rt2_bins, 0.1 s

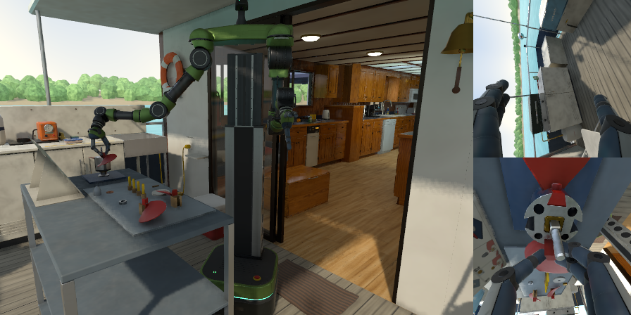R 300 -745 158, 11 37 -92, -91 42 6, 11, tips 0 -16 145, 12 14 146, -12 10 146. L 495 312 332, 91 20 -37, -36 -8 -93, 126, tips 0 75 145, 12 -74 147, -12 -74 147. Base. Camera 1697 361 456, -96 -22 -20, -23 97 0

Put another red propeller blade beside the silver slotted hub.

0 128 128 126 128 128 128 255 128 128 128 128 128 128 128 128 128 128 128 128 128 128 128 0 128 128 128 128 128 128 128 128 128 128 128 128
